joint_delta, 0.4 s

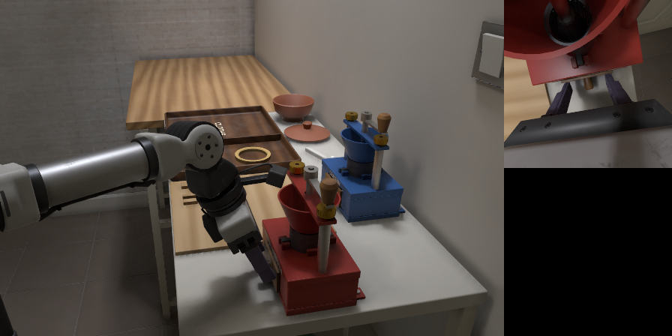R joints 66 86 -94 111 -109 67 32, 786 -64 895, 41 10 -91, 27 -96 1, 62. Torso joints 664. Camera 810 -623 1328, -6 90 -44, 100 6 -1

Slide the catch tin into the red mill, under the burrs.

R503502502505500501501500
